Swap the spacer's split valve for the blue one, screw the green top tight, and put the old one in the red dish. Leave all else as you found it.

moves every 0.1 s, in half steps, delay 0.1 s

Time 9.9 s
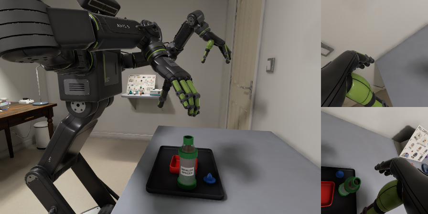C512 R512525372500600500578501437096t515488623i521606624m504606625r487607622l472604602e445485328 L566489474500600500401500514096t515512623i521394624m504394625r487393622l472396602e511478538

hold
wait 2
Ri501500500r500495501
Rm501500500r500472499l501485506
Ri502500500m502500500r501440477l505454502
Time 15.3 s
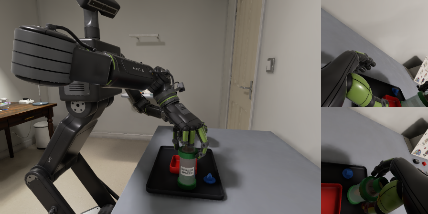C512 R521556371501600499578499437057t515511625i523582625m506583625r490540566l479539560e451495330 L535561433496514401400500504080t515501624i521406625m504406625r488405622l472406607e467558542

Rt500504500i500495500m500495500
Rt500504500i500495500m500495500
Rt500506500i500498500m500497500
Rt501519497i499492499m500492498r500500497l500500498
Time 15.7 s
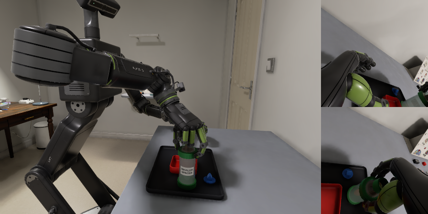C512 R521556371501600499578499437052t515512625i524579626m506579626r490540566l479539560e451495330 L535561433497514401400500504080t515501624i521406625m504406625r488405622l472406607e467558542

Rt502532493i499486498m500486496
Rt503534491i499484497m500484495r500500497l500500497
R499494503t503535490i498481496m500481494r500500497
R499476503i498480496r500500497l501500498
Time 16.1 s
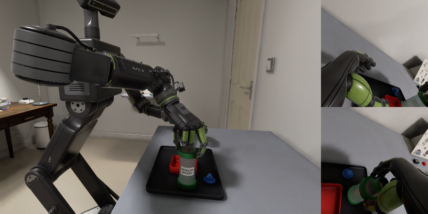C512 R521556371501600499578499437048t515515624i524578625m506579625r490540563l479539557e451495330 L535561433497514401400500504080t515501624i521406625m504406625r488405622l472406607e467558542

R500456509500502500500r500500497l501501498
R508446532500512500500r500500497l500501498e540478516
R516448562500520500500
R524460585498526501500r500501497l500500498
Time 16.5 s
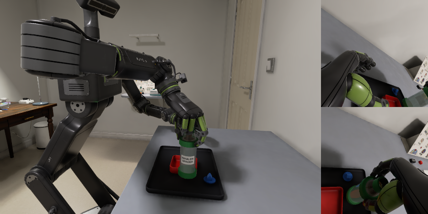C512 R523546378501600500572499431048t515515624i525578625m506578625r490540559l479540554e459491333 L535561433497514401400500504080t515501624i521406625m504406625r488405622l472406607e467558542

R528476598498530501500e611492575
R529492604500530500500l500501498e610478592 Le501500497
R527500605500532500500e602460605
R526510602500532500500r499501499l500501499e588454614
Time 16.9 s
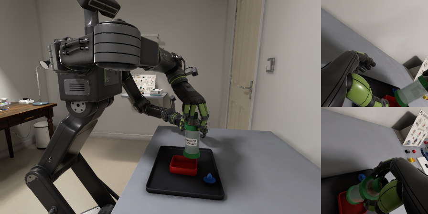C512 R529544397501600499557499418048t515515624i525578625m506578625r491541557l479541552e478489347 L536561433497514401400500503080t515501624i521406625m504406625r488405622l472406607e467558542

R525518597500530500500e573464615
R523534583500524500500e555480602
R516548562500518500500r500502499l500500499e538502582
R507544530502512499500e520520544
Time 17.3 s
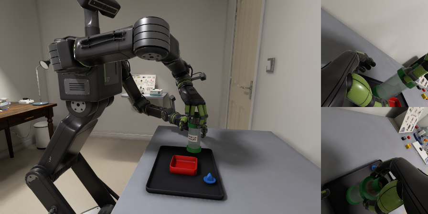C512 R534550416500600498539498408048t515515624i525578625m506578625r490542556l478542552e494481371 L536561433497513401400500503080t515501624i521406625m504406625r488405622l472406607e467558542

R499534507502504499500e507520514
R499516498
hold
hold
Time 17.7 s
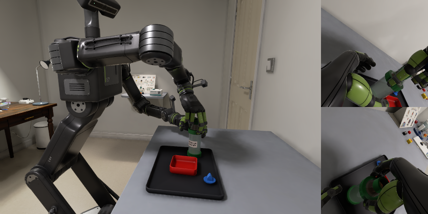C512 R535556418501600499535499406048t515515624i524578625m506578625r490543556l478542551e497484377 L535561433496513401400500504080t515501624i521406625m504406625r488405622l472406607e467558542

hold
L500508478t500495500i500506500m500505500r500505500l500504501
L499516455
L498520440502500499500t500495500m500505500r500505500
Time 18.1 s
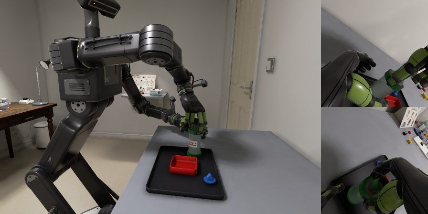C512 R535556418501600499535499407048t515515624i524578625m506578625r490543556l478542551e497484377 L536563430496513401400500504075t515498624i521409625m504409625r488408622l473409609e467559541

L496522437t500496500i500502500m500501500
R497500499 L497520438t500490500i500506500m500503500
L500516444t500499500i500500501m500501500
Rt504536490i497481496m500482495 L502510447t500502500i500498500
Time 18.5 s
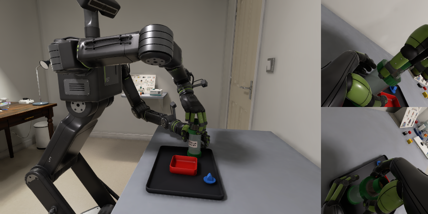C512 R535556418501600499536499407048t515515624i524577625m506578625r490543556l478542551e497484377 L536568415496514401400500504062t515490625i521415626m504413625r488411622l473413610e467563524

L502508452i500497500m500499500
L501506459
L500502470
L501500484
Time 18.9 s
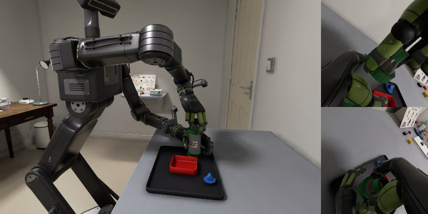C512 R535556418501600499536499407048t515515624i524578625m506578625r490543556l478542551e497484377 L536570406496514401400500504068t515494624i521412626m504412625r488411622l473413610e468564515

hold
hold
Li500504500m500505500r500505500l499501499
Ll499501499
Li500504500m500505500r500505500l499499499
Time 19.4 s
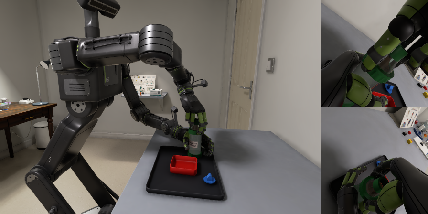C512 R535556418501600499535499407048t515515624i524578625m506578625r490543556l478542551e497484377 L536570406497514401400500503067t515495624i521413626m504413625r488412622l473414610e468564515

Li500505500m500505500r500505500l499494498
Lm500505500r500505500
Li500505500m500505500r500505500
Li500505500m500505500r500505500
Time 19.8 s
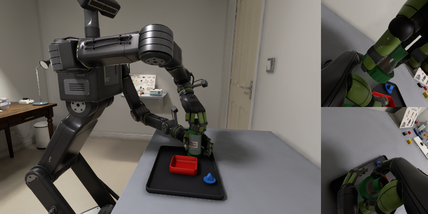C512 R535556418501600499535499407048t515515624i524578625m506578625r490543556l478542551e497484377 L536570406497514401400500503061t515495624i521419626m504420625r488419622l473414610e468564515

Li500505500m500505500r500505500
Li500505500m500505500r500505500
Li500505500m500505500r500505500
Li500505500m500505500r500505500
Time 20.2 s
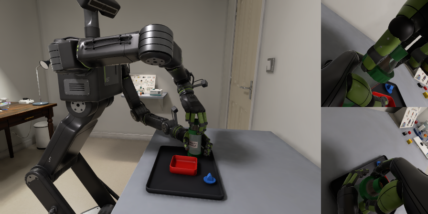C512 R535556418501600499535499407048t515515624i524578625m506578625r490543556l478542551e497484377 L536570406497514401400500503055t515495624i521425626m504426625r488425622l473414610e468564515

Li500506500m500505500r500505500
Li500506500m500505500r500505500
Li500506500m500505500r500505500
Li500506500m500505500r500505500
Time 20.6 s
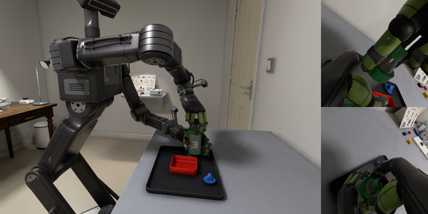C512 R535556418501600499535499407048t515515624i524578625m506578625r490543556l478542551e497484377 L536570406497514401400500503048t516495624i521432626m504432625r488432622l473413610e468564515

Li500506500m500505500r500505500
Li500506500m500505500r500505500
Li500506500m500505500r500505500
Li500506500m500505500r500505500
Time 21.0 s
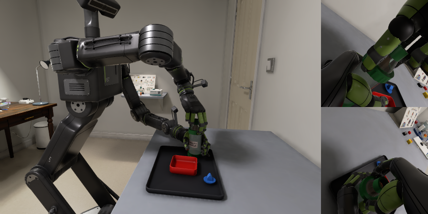C512 R535556418501600499535499407048t515515624i524578625m506578625r490543556l478542551e497484377 L536570406497514401400500503040t516495624i521440626m504439626r488439622l473413610e468564515

Li500506500m500505500r500505500
Li500506500m500506500r500505500
Li500502500m500506500r500506500
Lt500491500i500506498m500501499r500508500
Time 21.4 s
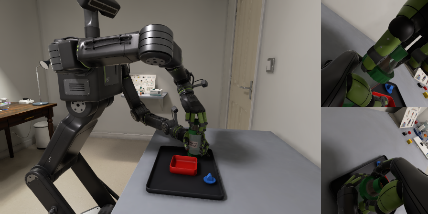C512 R535556418501600499535499407048t515515624i524578625m506578625r490543556l478542551e497484377 L537570405497514401400500503035t516495624i521445626m504445626r488444622l473413610e468564515

Lt501477498i499513494m500503497l500497499
Lt502465495i499517492m500505496l500498499
Lt502468494i498517492m500506497
R497500504500498500500 Lt501481496i497514493
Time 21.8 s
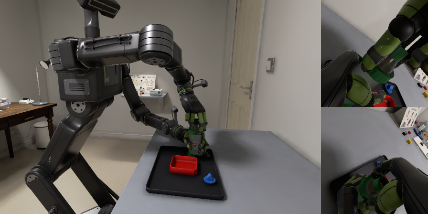C512 R535556418501600499535498406048t516515624i524578625m506578625r490543556l478542551e497484377 L536570405497514401400500503012t516478623i522452623m504450623r488452622l473413610e468564515

R497500504500488500500 Lt500488498i496511495l500498500
R497498504500476500500 L497498499500500500500t500491499
R495498503500466500500 Lt500492499l500498499
R495498503500458500500
